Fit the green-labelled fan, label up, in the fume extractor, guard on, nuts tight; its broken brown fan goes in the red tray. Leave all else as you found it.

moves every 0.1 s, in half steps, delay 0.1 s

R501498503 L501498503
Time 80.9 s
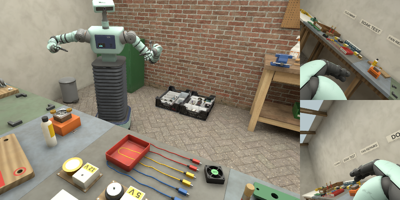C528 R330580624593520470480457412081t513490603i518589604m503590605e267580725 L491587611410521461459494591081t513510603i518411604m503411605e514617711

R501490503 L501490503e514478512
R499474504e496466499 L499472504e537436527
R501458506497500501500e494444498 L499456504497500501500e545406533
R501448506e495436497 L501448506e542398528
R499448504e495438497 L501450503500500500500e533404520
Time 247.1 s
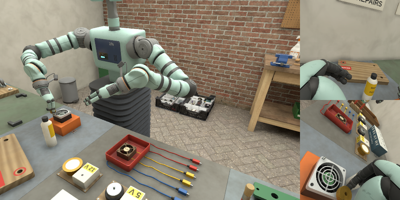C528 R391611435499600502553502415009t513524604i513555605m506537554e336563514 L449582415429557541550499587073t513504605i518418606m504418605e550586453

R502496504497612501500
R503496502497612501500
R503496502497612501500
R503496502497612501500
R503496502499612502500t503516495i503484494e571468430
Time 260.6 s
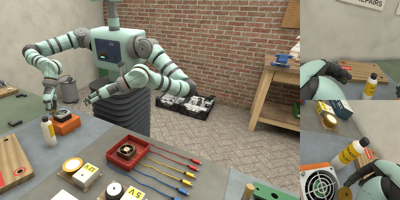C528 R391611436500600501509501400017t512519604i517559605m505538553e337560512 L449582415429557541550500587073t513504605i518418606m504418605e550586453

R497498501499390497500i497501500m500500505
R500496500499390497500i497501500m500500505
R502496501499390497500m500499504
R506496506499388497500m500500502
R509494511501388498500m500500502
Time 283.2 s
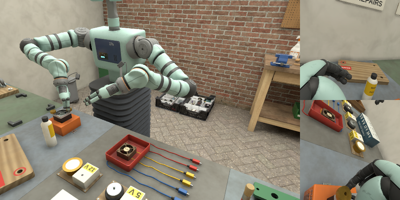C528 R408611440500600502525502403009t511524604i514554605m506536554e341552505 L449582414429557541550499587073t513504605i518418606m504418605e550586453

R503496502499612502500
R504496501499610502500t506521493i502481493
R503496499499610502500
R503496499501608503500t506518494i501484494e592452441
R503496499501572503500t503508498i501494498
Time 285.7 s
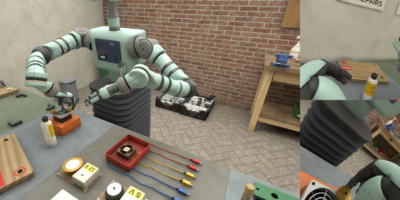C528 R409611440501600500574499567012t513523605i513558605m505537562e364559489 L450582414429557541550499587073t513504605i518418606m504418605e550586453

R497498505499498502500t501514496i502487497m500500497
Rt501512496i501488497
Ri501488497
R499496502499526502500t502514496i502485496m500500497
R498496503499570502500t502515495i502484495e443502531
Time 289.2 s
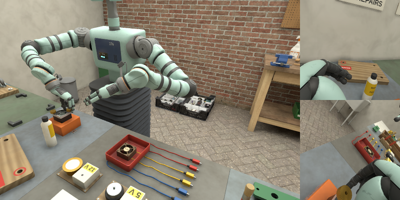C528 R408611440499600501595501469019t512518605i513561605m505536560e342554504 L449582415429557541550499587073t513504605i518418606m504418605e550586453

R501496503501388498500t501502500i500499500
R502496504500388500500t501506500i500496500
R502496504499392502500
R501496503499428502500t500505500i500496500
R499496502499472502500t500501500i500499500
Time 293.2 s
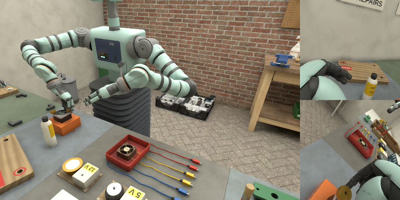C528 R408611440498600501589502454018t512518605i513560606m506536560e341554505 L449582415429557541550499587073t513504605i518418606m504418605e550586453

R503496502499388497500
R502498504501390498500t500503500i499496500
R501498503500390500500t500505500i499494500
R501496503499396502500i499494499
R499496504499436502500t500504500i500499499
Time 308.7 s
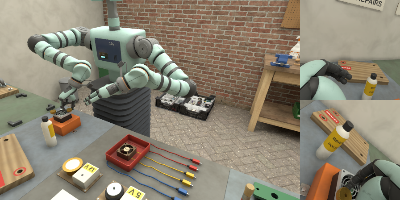C528 R408611441500600500420500440010t509523604i514554605m506538553e363545487 L449582415429557541550500587073t513504605i518418606m504418605e550586453

hold
R499498502500500500500
hold
hold
hold
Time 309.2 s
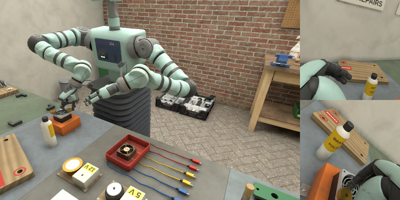C528 R408611440500600500420500440011t515523604i513555604m506538553e363545487 L449582414429557541550499587073t513504605i518418606m504418605e550586453

R498498503500500500500
hold
Rt504517495i501490498
R499496502
hold
Rt502508498i500495499
Rt500499500i500499499
Ri500501499
Rt501499500i500502500
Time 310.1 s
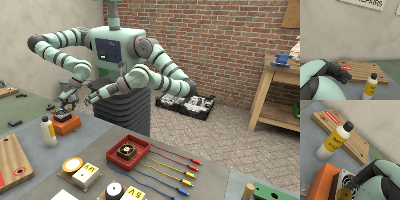C528 R408611440500600500420500439012t515523604i513555605m506538553e363545487 L449582415429557541550499587073t513504605i518418606m504418605e550586453

Rt501499500i500502500
Rt501498499i500503500
Rt500494500i500505501m500499504
Rt499494500m500498506
Rt498496500i500504500m500498506
Ri500502500m500500505
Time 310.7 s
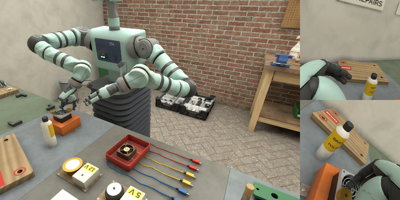C528 R408611440500600500420500440020t515517604i513561605m506537556e363545487 L449582414429557541550499587073t513504605i518418606m504418605e550586453

Rm500500504
hold
R501494503
R500488500
R497478501499498502500
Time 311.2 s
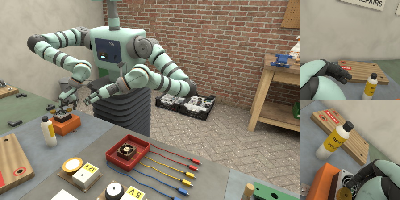C528 R408611440500600500420500440022t513515604i513563605m506536562e363544487 L449582415429557541550499587073t513504605i518418606m504418605e550586453

R494466506498494503500
R487460513493480503500
R475460519489464505500
R465462527484452509500
R457464531481442511500
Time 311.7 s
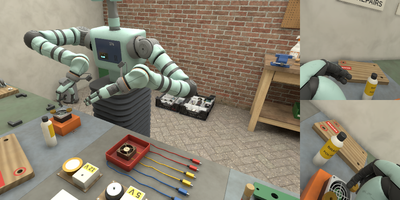C528 R405603442498600495430495428022t513515604i513563605m506536562e357540491 L449582414429557541550499587073t513504605i518418606m504418605e550586453

R453468534478438514500
R449472536476438518500
R447476539473440523500
R443480541468444527500
R444482540468448527500
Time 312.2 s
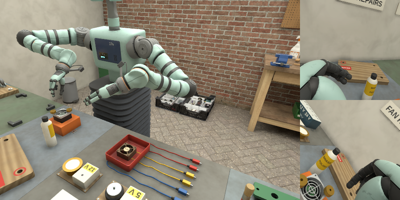C528 R392595450492595471482470406022t513515604i513563605m506536562e333542515 L449582415429557541550499587073t513504605i518418606m504418605e550586453

R448484538471452526500e457484618
R459488533477462520500e472482599
R473492523486474514500e486490568
R485496512492484509500e494494537
hold
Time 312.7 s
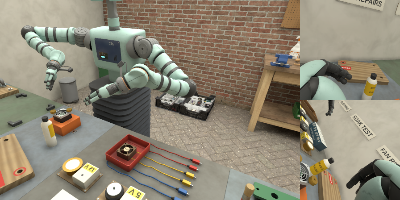C528 R380591458489583446526450418022t513515604i513563605m506536562e323539543 L449582415429557541550500587073t513504605i518418606m504418605e550586453

hold
hold
R501496503
hold
hold
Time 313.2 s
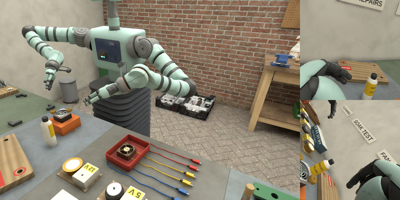C528 R379591459489582444529449419022t513515604i513563605m506536562e323539545 L449582415429557541550499587073t513504605i518418606m504418605e550586453

hold
hold
hold
hold
hold
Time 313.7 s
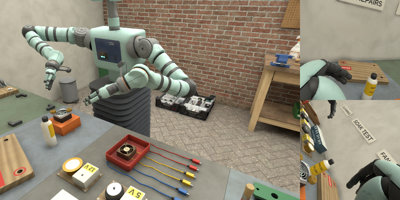C528 R379591459489582444529449419022t513515604i513563605m506536562e323539545 L449582415429557541550499587073t513504605i518418606m504418605e550586453

done
